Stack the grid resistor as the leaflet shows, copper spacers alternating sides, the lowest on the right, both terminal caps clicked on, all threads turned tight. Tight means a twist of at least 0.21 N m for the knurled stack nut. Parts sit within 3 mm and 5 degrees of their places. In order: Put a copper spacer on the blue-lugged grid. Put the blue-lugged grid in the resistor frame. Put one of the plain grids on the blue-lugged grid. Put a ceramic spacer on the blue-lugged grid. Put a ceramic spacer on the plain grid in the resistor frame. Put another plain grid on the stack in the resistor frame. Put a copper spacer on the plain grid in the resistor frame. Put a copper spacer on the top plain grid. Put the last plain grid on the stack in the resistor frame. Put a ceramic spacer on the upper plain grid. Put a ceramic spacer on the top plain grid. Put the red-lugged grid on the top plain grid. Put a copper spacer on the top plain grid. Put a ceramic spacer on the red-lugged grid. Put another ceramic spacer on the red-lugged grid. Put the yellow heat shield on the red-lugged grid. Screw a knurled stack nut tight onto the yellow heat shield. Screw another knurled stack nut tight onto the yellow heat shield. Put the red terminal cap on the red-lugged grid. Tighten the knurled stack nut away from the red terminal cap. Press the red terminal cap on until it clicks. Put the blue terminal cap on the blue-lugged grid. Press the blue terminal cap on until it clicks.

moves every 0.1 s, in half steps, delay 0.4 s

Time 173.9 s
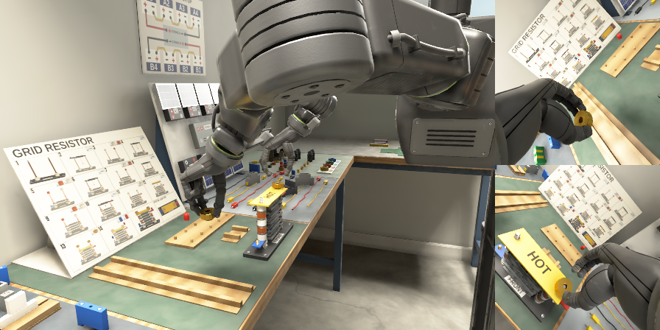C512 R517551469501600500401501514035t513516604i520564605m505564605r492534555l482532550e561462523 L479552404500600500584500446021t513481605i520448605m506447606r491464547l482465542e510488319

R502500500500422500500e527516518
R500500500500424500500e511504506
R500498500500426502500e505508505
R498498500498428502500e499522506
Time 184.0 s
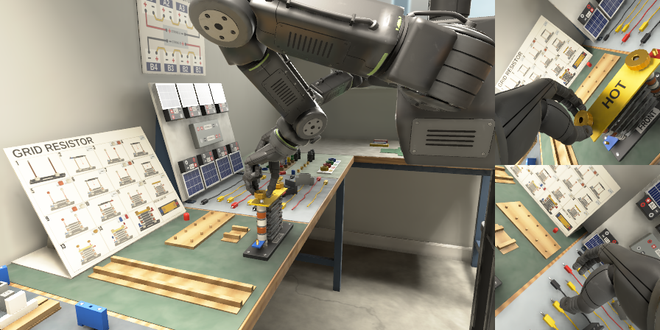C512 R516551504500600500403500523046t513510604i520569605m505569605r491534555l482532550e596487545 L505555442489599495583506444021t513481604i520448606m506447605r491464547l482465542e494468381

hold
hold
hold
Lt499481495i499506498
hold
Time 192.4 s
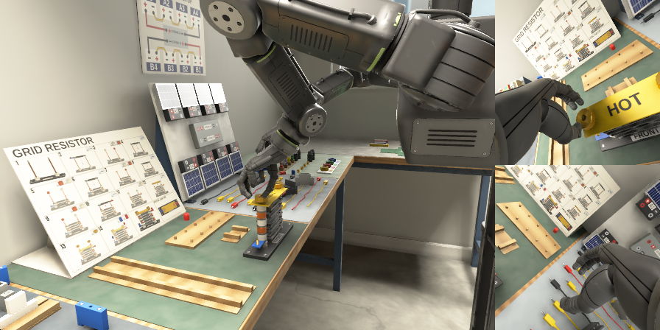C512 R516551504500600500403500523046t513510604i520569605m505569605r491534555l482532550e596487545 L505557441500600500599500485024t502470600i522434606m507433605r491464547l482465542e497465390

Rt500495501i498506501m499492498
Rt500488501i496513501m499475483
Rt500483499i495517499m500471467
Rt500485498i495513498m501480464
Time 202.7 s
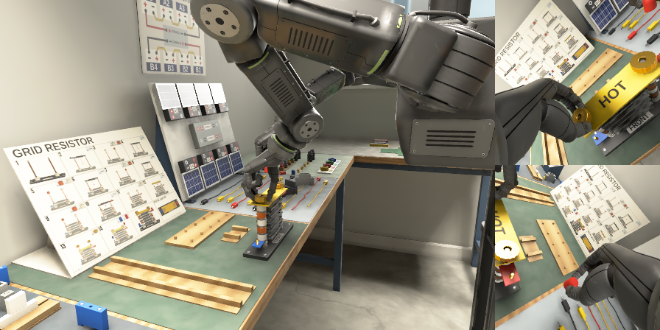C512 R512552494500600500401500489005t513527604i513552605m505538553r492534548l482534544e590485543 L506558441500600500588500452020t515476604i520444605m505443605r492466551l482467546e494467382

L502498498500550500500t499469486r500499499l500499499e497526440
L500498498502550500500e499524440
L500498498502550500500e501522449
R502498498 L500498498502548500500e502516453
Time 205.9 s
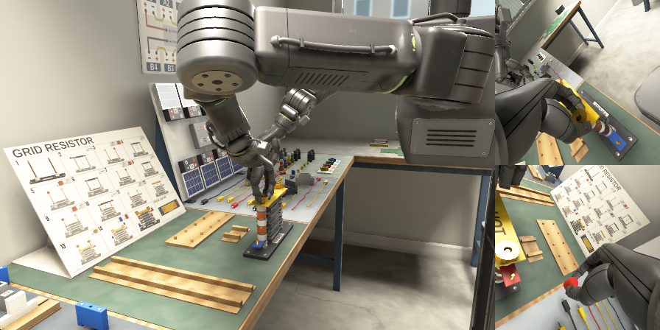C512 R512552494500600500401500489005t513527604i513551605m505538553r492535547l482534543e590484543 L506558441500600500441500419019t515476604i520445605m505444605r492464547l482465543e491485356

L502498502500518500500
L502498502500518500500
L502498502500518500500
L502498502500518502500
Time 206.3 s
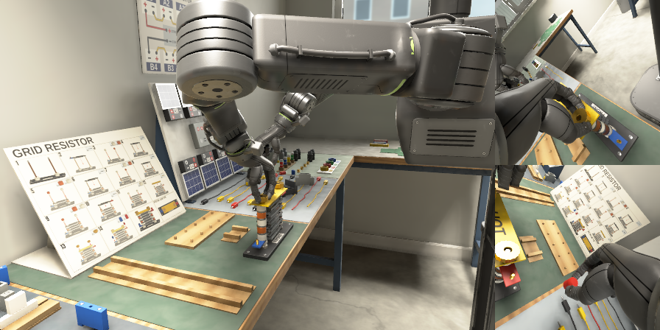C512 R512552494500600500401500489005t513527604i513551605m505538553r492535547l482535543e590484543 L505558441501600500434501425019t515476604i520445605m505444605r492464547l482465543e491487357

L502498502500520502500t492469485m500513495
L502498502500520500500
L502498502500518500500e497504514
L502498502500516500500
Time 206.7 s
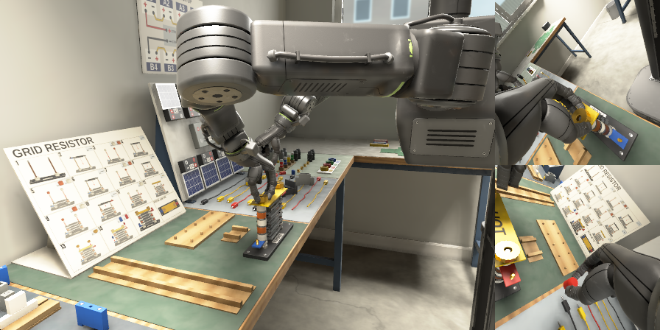C512 R512552494500600500401500489005t513527604i513551605m505538553r491536547l482536543e590484543 L505558441501600500427501431019t515476604i520445605m505444605r492464547l482465543e490489358

hold
hold
hold
hold
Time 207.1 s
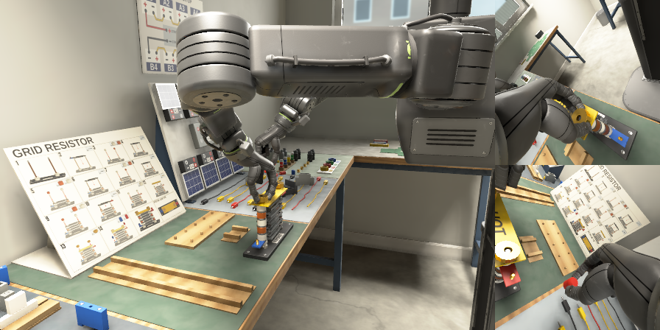C512 R512552494500600500401500489005t513527604i513551605m505538553r491536547l482536543e590484543 L505558441501600501421501438020t515476604i520445605m506443605r492464547l482465543e490490359

L502500500500500500500
hold
hold
hold
R508502493500512500500 L502498502498504502500t494478491i499509497m500510496
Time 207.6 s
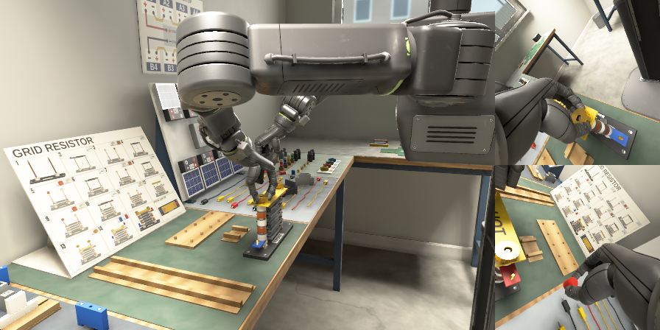C512 R512552494500600500401500489005t513527604i513551605m505538553r491536547l482536543e589484543 L505558441501600501420501441020t514476604i520445605m506443605r492464547l482465543e490490360

R512504484500526500500 L503498505498506502500t497493498i500503499m500503499
R521506470500546500500 Lt500501500i500499500m500499500
R525506460502562500500t500512496i502487495 L502496502t499501500i500499500
R529508453500574502500e422514475 L502484500t498501500i500498500m500497500
R529508449500580502500e396492459 L500472498500498502500t498500499i500497500m500497500
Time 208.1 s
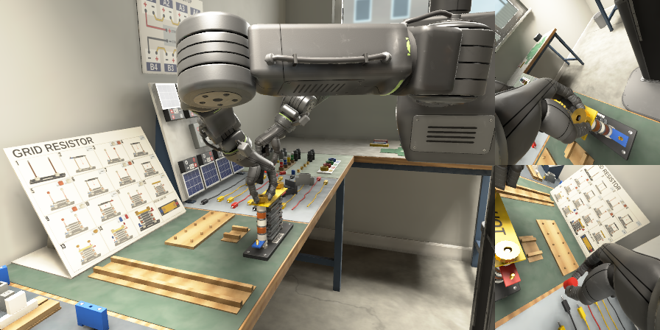C512 R512552494500600500400500490005t513527604i513551605m505538553r491536547l482536543e589484543 L505558441501600501420501440020t514476604i520445605m506443605r492464547l482465543e490490359

R530508445500580502500e371450433 L496466491500486502500t498505499i500494500m500494500r500500501l500500501
R530506447500576500500e359402404 L488468479500470500500t497511500i500489500m500490500l500502502
R525504458502562500500e377392396 L477476466500450500500t498509500m500492500r500501505l501502505
R520502474504548501500e410408405 L469484454500434500500r500501503l500501503
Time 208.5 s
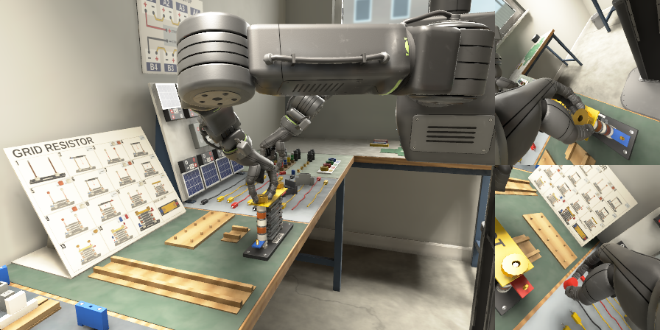C512 R515554488500600500402500520005t513527604i513551605m505538553r491536547l482536543e582487542 L505558441501600500419501442025t516481604i520444605m506442605r492464547l482465543e490490360

R513500486502530498500e448444436 L465490452500424500500t500501500
L465492452500418500500r500500502l500500501
R504500501500506498500 L465492454500416500500
L465494452500416500500l500500501e535474432
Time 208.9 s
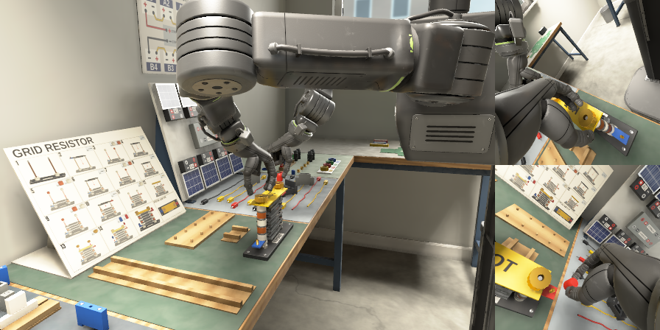C512 R520555480499600499419500558005t512526604i513551605m505538553r491536547l482536543e561476529 L503553439500600500427500431044t513489604i520434605m506432605r492465549l482466545e491486355

R502500500 L465494452500416500500r500500502l500500501e535496432
L464494449500414500500l500500501e535508434
L464494449500414500500r500501502l501501502
L462496451500412500500
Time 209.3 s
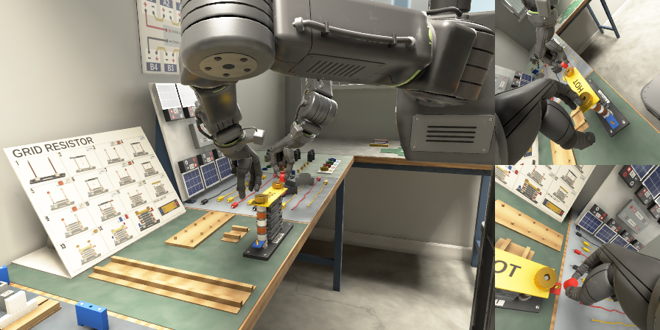C512 R521555478500600500427500569005t512526604i513551605m505538553r491536547l482536543e555469522 L497552431500600500464500407046t513490604i520432605m506431605r492465553l482467548e496481342

L462498451502414500500
L459498452502414502500
L460498450500414502500
Rt502513496i502488496 L462500451500414502500
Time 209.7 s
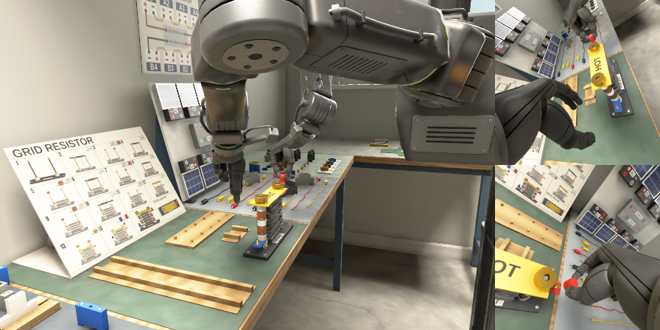C512 R521555478500600500427500569005t512526604i513551605m505538553r491536547l482536543e555469521 L491551423500600500511500401046t513490604i520432605m506431605r492466555l482467549e501481331

L461500453500416500500e506512493
L465500456500422500500e500506498
L471500463500436502500e494498507
L479498473500450502500e495500505
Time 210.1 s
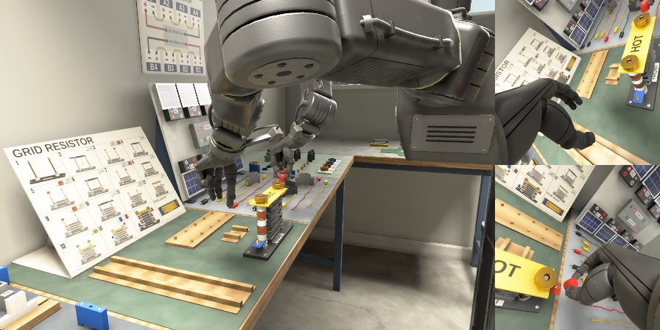C512 R521556478500600500427500569005t512526604i513551605m505538553r491536547l482536543e555469521 L485551416500600500551500414046t513490604i520432605m506431605r492466555l482468550e506485324

L489500483e494498509
Le497502505
hold
L502500500498498500500
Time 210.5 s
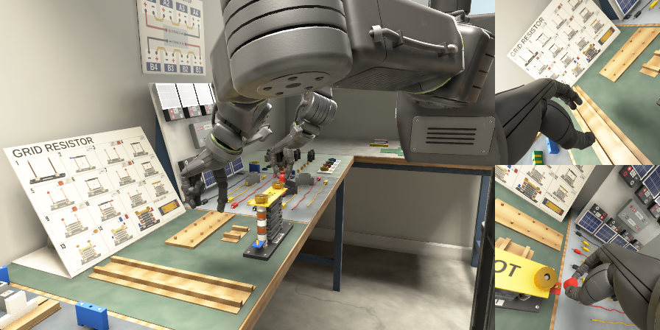C512 R521556478500600500427500569005t513527604i513551605m505538553r491536547l482536543e555469521 L479551408500600501584500446046t513490604i520432605m506431605r492466555l482468550e507486322

hold
L502498500
hold
R501500496
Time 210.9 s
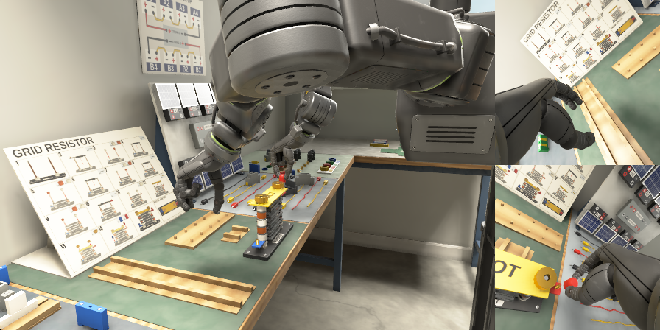C512 R521555478500600500427500569005t513527604i513551605m505538553r491536547l482536543e555469521 L476551405500600501592501461046t513490604i520432605m506431605r492466555l482468550e506486323

R498504489e487494485
R497506487e482490478
R498508491e483486476
R499508496e486486479
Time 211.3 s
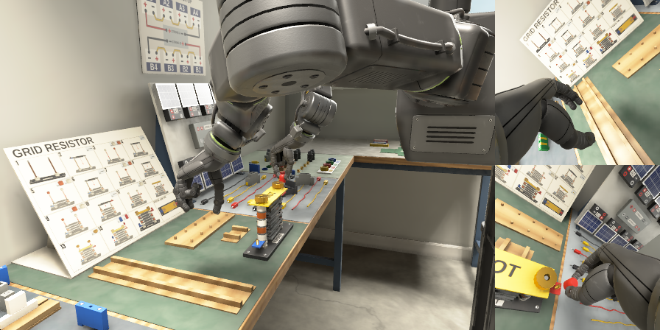C512 R521556478500600500427500569005t513527604i513551605m505538553r491536547l482536543e555469521 L476551405500600500592500461046t513490604i520432605m506431605r492466555l482468550e506486323

R500508500e490486481
R502512500e489490483
R504516501e488494481
R502520500e487500485
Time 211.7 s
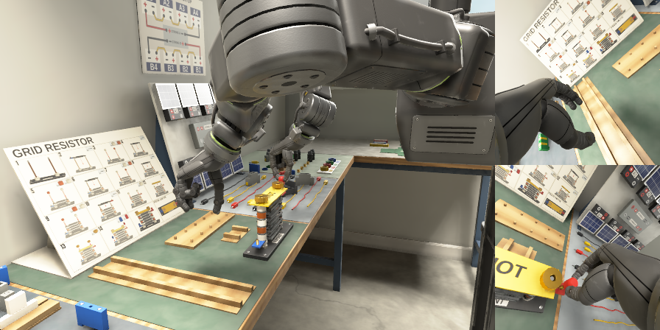C512 R520557476500600500427500569005t513527604i513551605m505538553r491536547l482536543e553468519 L476551405500600500592500461046t513490604i520432605m506431605r492466555l482468550e506486323

R502522500e488508491
R502518500e491510496
Re495508497
hold
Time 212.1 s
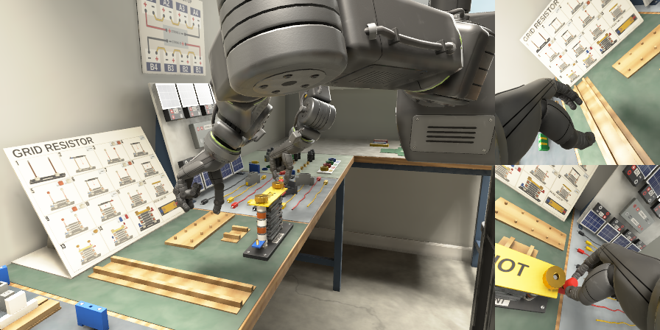C512 R520559476500600500427500569005t513527604i513551605m505538553r491536547l482536543e551466515 L476551405500600500592500461046t513490604i520432605m506431605r492466555l482468550e506486323

hold
hold
hold
hold
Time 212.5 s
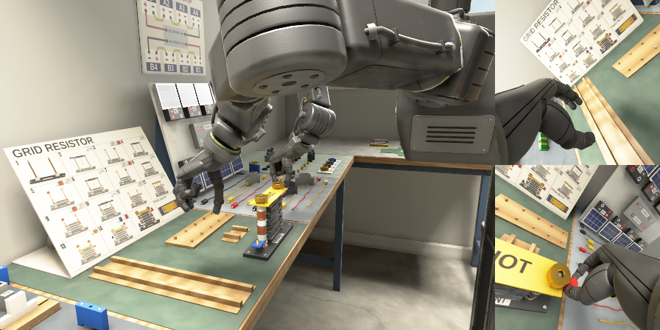C512 R520562476500600500427500569005t513527604i513551605m505538553r491536547l482536543e549467514 L476551405500600500592500461046t513490604i520432605m506431605r492466555l482468550e506486323

R502502500
R503502503
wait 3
R502502500t500510497i501491497
Rt500503499i500497499
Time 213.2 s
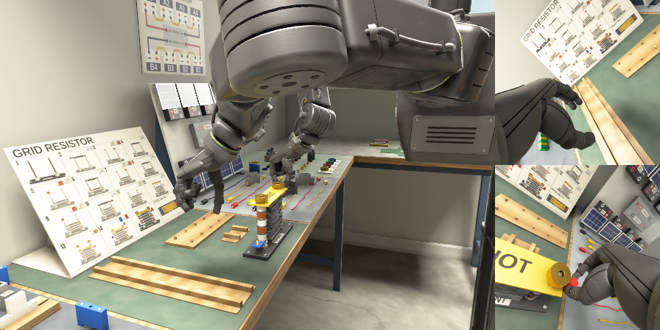C512 R520562476500600500427500569005t513527604i513551605m505538553r491536547l482536543e549467514 L476551405500600500592500461046t513490604i520432605m506431605r492466555l482468550e506486323

Rt500499500i500501500
Rt500499500i500501500
R502498500t500498500i500502500
R502490500t500498500i500502500
R504474499t500495500i500505500m500500501r500499501l500499501
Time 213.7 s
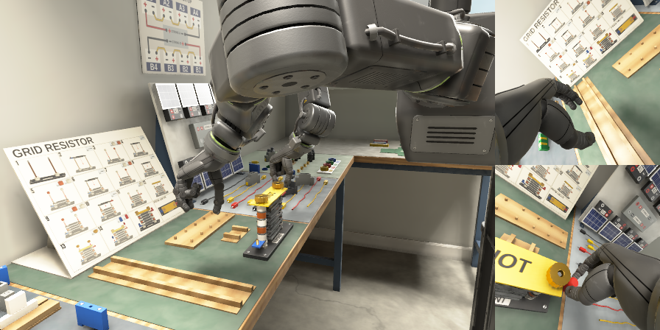C512 R520562476500600500427500569005t513526604i513551605m505538553r491536547l482536543e549467514 L476551405500600500592500461046t513490604i520432605m506431605r492466555l482468550e506486323

R507462495500502502500t500496500m500500503r500498503l500498504e513470499
R517466485500508500500m500500505r500499505l500499503e499466477
R524480474500514500500m500500505l501499504e483468457
R522492476m500500505r500500502l501499503e480478459
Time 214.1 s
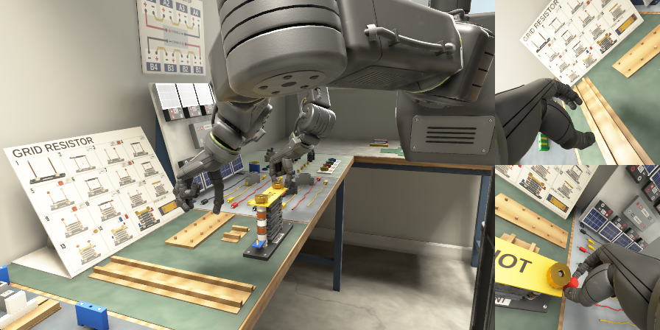C512 R520562476500600500427500569009t513524604i513553605m505538553r491536547l482536543e549467514 L476551405500600500592500461046t513490604i520432605m506431605r492466555l482468550e506486323

R514498485500508500500m500500502r500500502
Rm500500502l500499502
Rr500500502
hold
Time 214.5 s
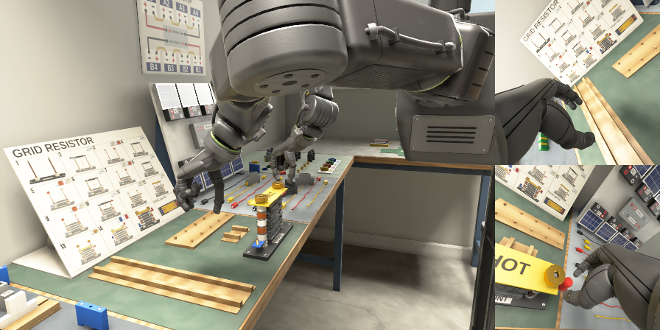C512 R521557475500600500429500570015t513520604i513558605m506537557r491534551l481534546e549462512 L476551405500600500592500461046t513490604i520432605m506431605r492466555l482468550e506486323

Rm500500501r500500502
R502502502
R501506504
R503510505m500499501
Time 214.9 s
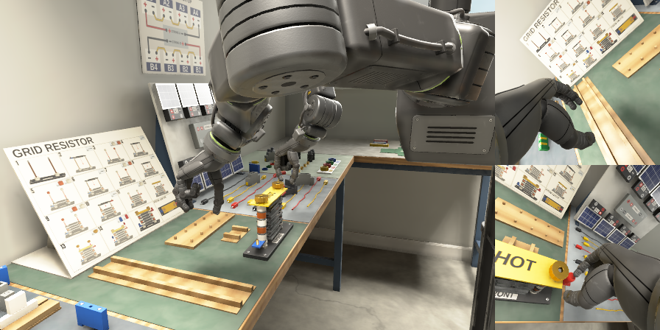C512 R523557472500600500432500574015t513520604i513558605m506537561r491534554l482532549e548461508 L476551405500600500592500461046t513490604i520432605m506431605r492466555l482468550e506486323

R503512505
R503512503
R502512500
R502514500
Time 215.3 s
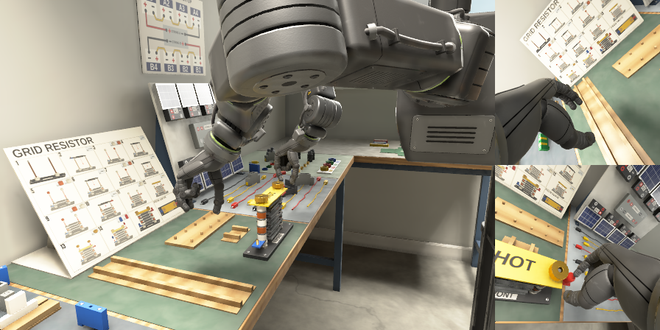C512 R523557473500600500432500574015t513520604i513558605m506537561r491534556l482532550e548461508 L476551405500600500592500461046t513490604i520432605m506431605r492466555l482468550e506486323

R502518500
R504520501
R504524501i500501501
R504528501i500502501
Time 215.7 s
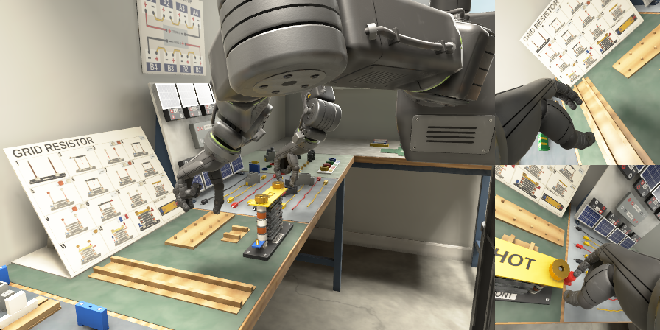C512 R523559473499600500432500574014t513520604i513558605m506536562r491534556l482532550e547462508 L476551405500600500592500461046t513490604i520432605m506431605r492466555l482468550e506486323

R504532501
R502500502498500498500i500503502
R502500500
R502500500
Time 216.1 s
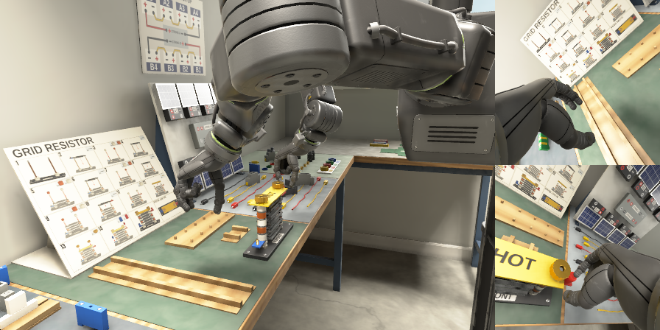C512 R523559473498600501433498574014t513520604i513557604m506536562r491534556l482532550e546463508 L477551405500600500592500461046t513490604i520432605m506431605r492466555l482468550e506486323

Ri499505502
hold
Ri499506501
R502502502498500498500t500499500i500507500
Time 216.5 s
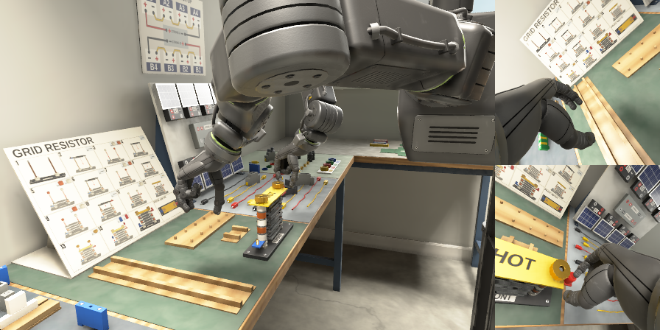C512 R523559473498600502433497574013t513520604i513556605m506536562r491534556l482532550e546464508 L476552405500600500592500461046t513490604i520432605m506431605r492466555l482468550e506486323

R495490505t500493500i500513500
R489480512498498498500i500515500
R488472528498496498500i500508499
R493472550501494496500i500499499
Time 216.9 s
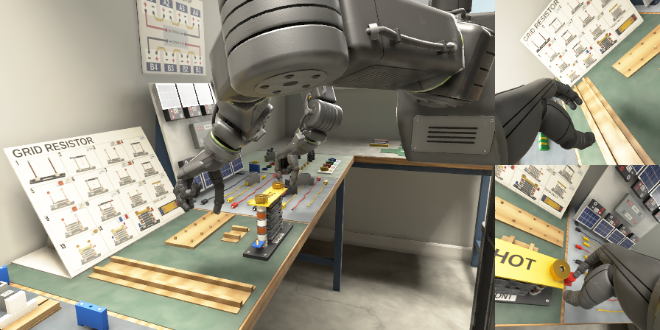C512 R523559473498600501433498574014t513520604i512557606m506536562r491534556l482532550e546463508 L476551405500600500592500461046t513490604i520432605m506431605r492466555l482468550e506486323

R505484583505490495500i500495500e560474554
R515496610508488493500i500496500e574480565
R522506627510484492500e597508593
R524510636510484492500e622544616
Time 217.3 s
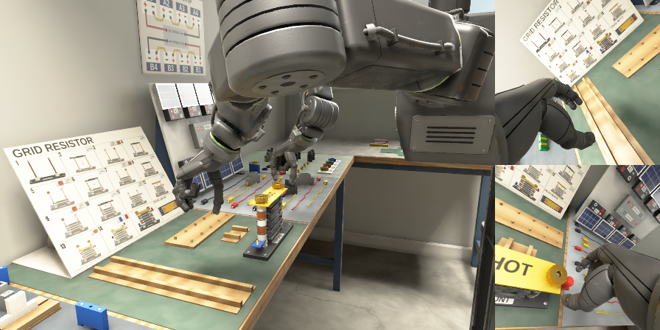C512 R522557474499600501432499573026t513514604i512570606m506536562r491534556l482532550e549461510 L476551405500600500592500461046t513490604i520432605m506431605r492466555l482468550e506486323

R527512639510482492500e649574626
R529512641510482492500e660586610
R531514642512482492500e661586586
R529512641512482492500e657582561
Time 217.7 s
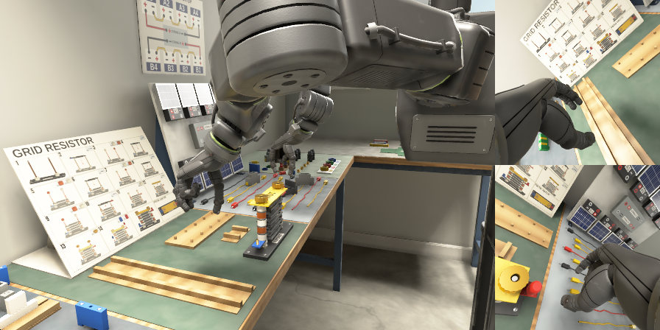C512 R522555490503600504427500569025t513513604i512566605m506536562r491534556l482532550e561458521 L476551405500600500592500461046t513490604i520432605m506431605r492466555l482468550e506486323

R527512639512482492500e647584540
R525510638512482490500e638584526
R527512639512482490500e618578511
R529512641512482490500e600570503
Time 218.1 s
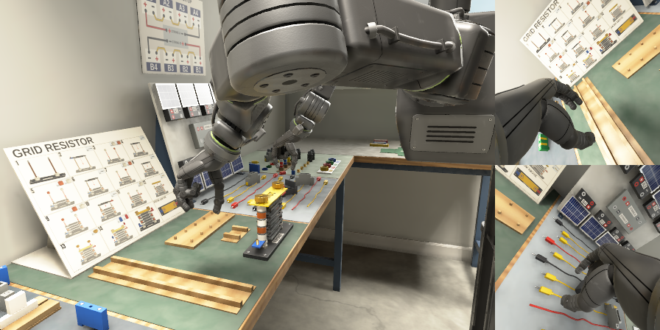C512 R526557510507599508421500562025t513513604i512566605m506536562r491534556l482532550e586470540 L476551405500600500592500461046t513490604i520432605m506431605r492466555l482468550e506486323

R529512639512482492500e580554497
R529510639512482492500e560538495
R527510639512482492500e542526493
R525510638512482492500
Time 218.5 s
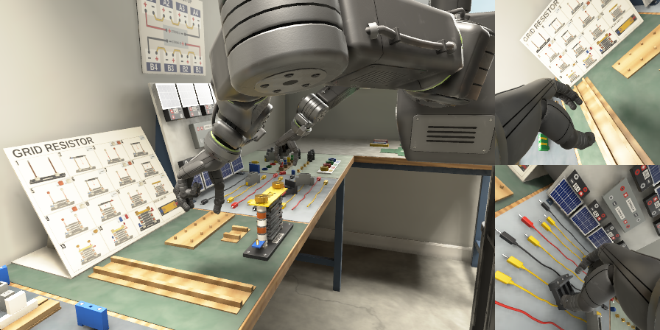C512 R531559536511598516415501553025t513513604i512566605m506536562r491534556l482532550e609484545 L476551405500600500592500461046t513490604i520432605m506431605r492466555l482468550e506486323

R525510638512482492500
R525508638512482492500
R526508637512482492500
R524508636512482492500
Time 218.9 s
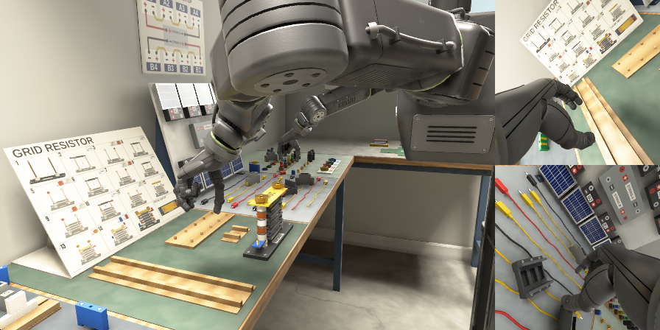C512 R535561559514596522410503544025t513513604i512566605m506536562r491534556l482532550e621491544 L476551405500600500592500461046t513490604i520432605m506431605r492466555l482468550e506486323

R524510636512482490500
R524512636512482490500
R522516634512482492500
R520526625511484494500
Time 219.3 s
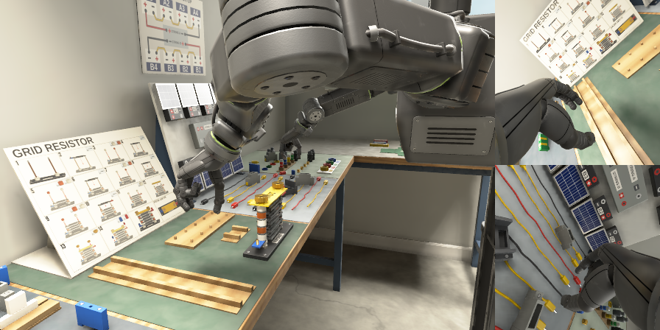C512 R540563582516594529406505535025t513513604i512566605m506536562r491534556l482532550e622492544 L476551405500600500592500461046t513490604i520432605m506431605r492466555l482468550e506486323

R513550599509488496500
R508574567507492495500
R503580533
R500570510
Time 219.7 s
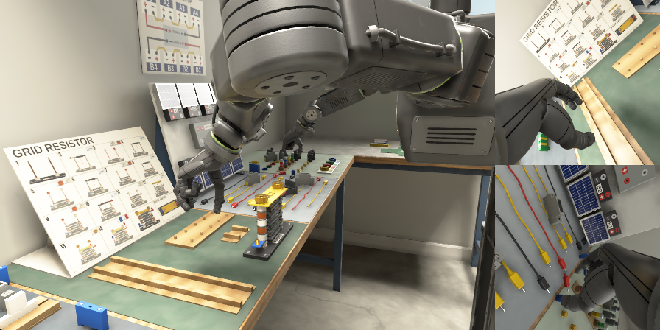C512 R544565605518592536404509525025t513513604i512566605m506536562r491534556l482532550e614492545 L476551405500600500592500461046t513490604i520432605m506431605r492466555l482468550e506486323

R498544498502498500500
R499522496
hold
hold
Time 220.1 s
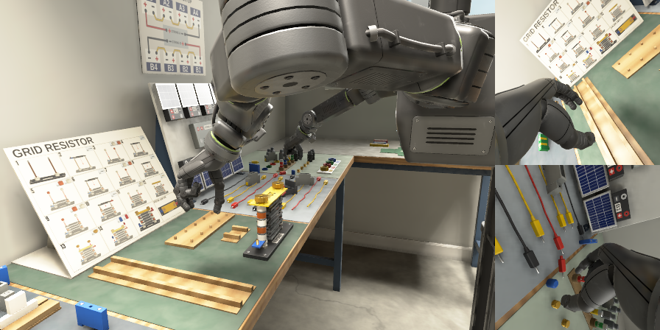C512 R547573619518590540403510521025t513513604i512566605m506536562r491534556l482532550e602500545 L476551405500600500592500461046t513490604i520432605m506431605r492466555l482468550e506486323

hold
hold
hold
R501496496
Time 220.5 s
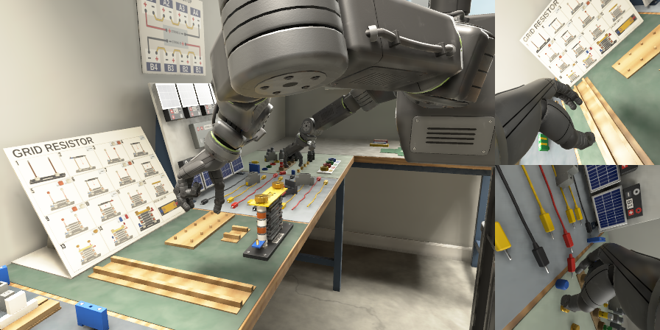C512 R547581620518589541403510520025t513513604i512566605m506536562r491534556l482532550e599505544 L476551405500600500592500461046t513490604i520432605m506431605r492466555l482468550e506486323

R499494494
R499494494
hold
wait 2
R500508502t500504500i500496500
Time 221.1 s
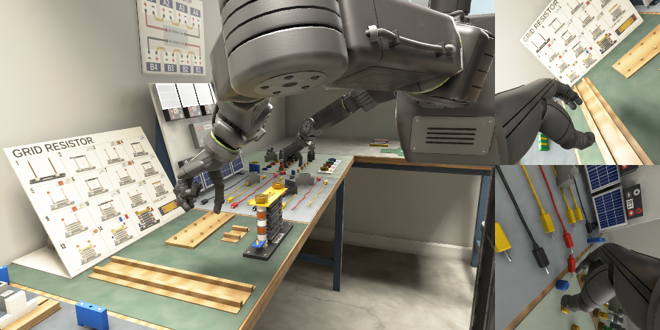C512 R546581619518589541403510520025t513513604i512566605m506536562r491534556l482532550e599505544 L476551405500600500592500461046t513490604i520432605m506431605r492466555l482468550e506486323

R500518508t500505500i500495500
R501528513i500495500
R503532513t500504500i500495500
R504526511t500504500i500495500
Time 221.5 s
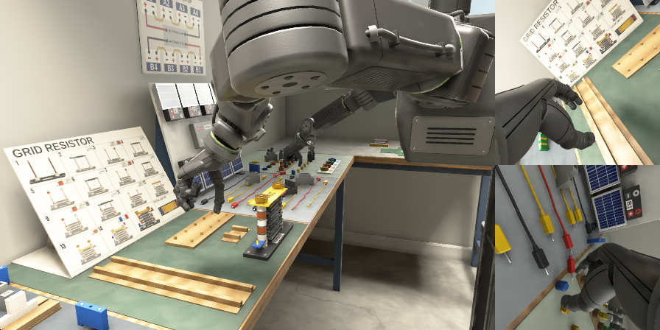C512 R546581619518589541403510520025t513513604i512566605m506536562r491534556l482532550e599504544 L476551405500600500592500461046t513490604i520432605m506431605r492466555l482468550e506486323

R505520505t500504500i500495500e458542479
R503510503t500504500i500495500e469528481
Rt500504500i500495500e480516488
Rt500504500i501495500
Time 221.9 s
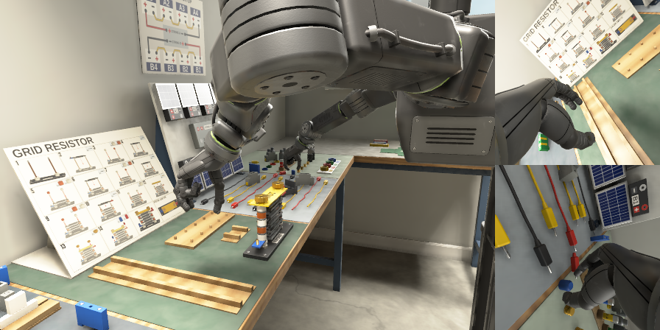C512 R546585621518590541402510520016t513519604i513559605m506536562r491534556l482532550e595510543 L476551405500600500592500461046t513490604i520432605m506431605r492466555l482468550e506486323

Rt500504500i501495500
R503498497t500505500i501495500
R503494497t500504499i500496499
R503480497t501509497i501492496m500500498r500500498l501501499
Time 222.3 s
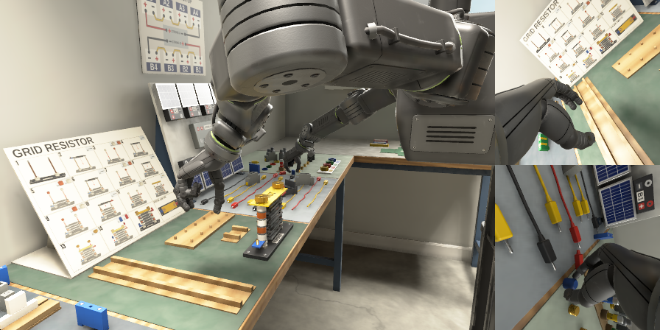C512 R546587622518590541402510520009t513523605i513553605m506536562r491534556l482532550e589515540 L476551405500600500592500461046t513490604i520432605m506431605r492466555l482468550e506486323

R500460498t501513495i502487494m500500497l501501498
R500426498i502487495r500500497
R501398494t501513496m500500497l501500498
R500384473500498500500m500500497r500500498l501500498
